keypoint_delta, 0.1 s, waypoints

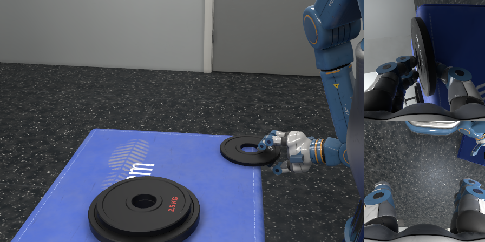R 597 274 1054, 0 100 0, -99 0 17, 115, tips 0 -72 116, 15 70 117, -15 70 117. L 223 564 1017, -85 28 45, 24 96 -13, 21, tips 0 22 116, 15 -21 117, -15 -21 117. Camera 973, 0 42 91, 100 1 0

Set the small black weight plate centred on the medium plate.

R500500500 L500497500497490502503511499t500495500i500506500m500506500
